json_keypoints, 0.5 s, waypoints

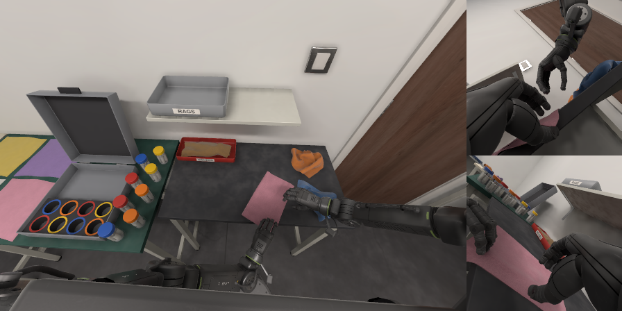R 426 -205 56, 24 44 -86, 41 76 50, 35, tips 13 15 104, 18 63 105, 4 63 105, -11 64 102, -23 65 92. L 346 -139 -1, 77 -43 -47, -41 23 -88, 26, tips 13 -21 105, 18 -59 105, 3 -59 105, -11 -59 102, -23 -59 92. Base. Camera 129 2 709, 63 4 -78, 6 -100 0
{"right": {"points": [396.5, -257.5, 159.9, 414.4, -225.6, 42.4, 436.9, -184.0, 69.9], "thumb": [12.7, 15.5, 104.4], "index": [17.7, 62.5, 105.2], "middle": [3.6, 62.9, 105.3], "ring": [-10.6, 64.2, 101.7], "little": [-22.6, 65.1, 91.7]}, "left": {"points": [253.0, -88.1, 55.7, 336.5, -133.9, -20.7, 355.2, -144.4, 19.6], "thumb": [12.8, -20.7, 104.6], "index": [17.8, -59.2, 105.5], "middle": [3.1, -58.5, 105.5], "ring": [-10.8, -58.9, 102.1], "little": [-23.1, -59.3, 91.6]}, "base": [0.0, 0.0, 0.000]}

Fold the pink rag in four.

{"right": {"points": [396.7, -257.5, 159.9, 414.5, -225.7, 42.3, 437.1, -184.0, 69.9], "thumb": [12.8, 15.4, 104.4], "index": [17.7, 62.6, 105.1], "middle": [3.6, 63.6, 105.3], "ring": [-10.6, 64.0, 101.7], "little": [-22.6, 64.9, 91.7]}, "left": {"points": [249.1, -86.9, 58.4, 336.8, -135.1, -9.0, 347.2, -140.9, 13.5], "thumb": [12.9, -30.4, 104.6], "index": [17.8, -47.5, 105.6], "middle": [3.1, -46.7, 105.6], "ring": [-10.8, -49.1, 102.2], "little": [-23.1, -49.6, 91.7]}, "base": [-0.1, 0.0, 0.000]}
